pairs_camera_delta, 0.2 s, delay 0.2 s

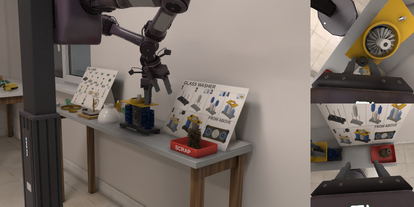R 36 -60 1561, 32 84 44, 64 14 -75, 71. L -37 -12 1783, -1 98 18, 26 -17 95, 39. Base. Camera 1221, 1 -98 -18

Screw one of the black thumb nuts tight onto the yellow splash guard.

R: position x=+0 y=+0 z=+0 | L: rotation rx=+0.0 ry=+0.2 rz=+0.1 grip=-21
